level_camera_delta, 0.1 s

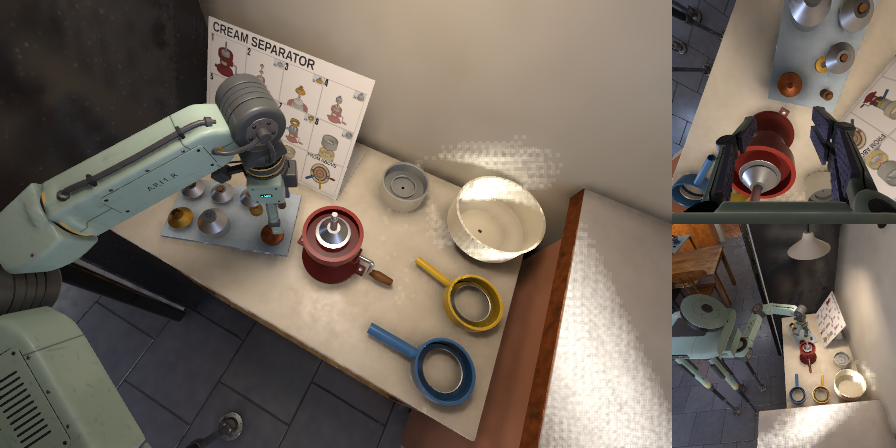R -92 526 287, 0 100 0, -6 0 100, 69. Base. Camera 690, 4 90 44, 100 -4 0

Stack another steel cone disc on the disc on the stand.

R469516524501520501500 B500500500
